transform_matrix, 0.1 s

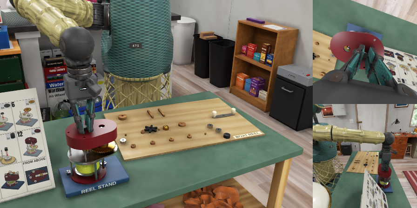R 948 -125 192, 0 0 -100, 41 -91 0, 14. Camera 1755 49 631, -91 3 -42, 3 100 2
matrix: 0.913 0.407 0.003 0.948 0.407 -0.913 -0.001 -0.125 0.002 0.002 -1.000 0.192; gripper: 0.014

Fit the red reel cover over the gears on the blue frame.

matrix: 0.913 0.407 0.003 0.948 0.407 -0.913 -0.001 -0.124 0.003 0.002 -1.000 0.187; gripper: 0.000
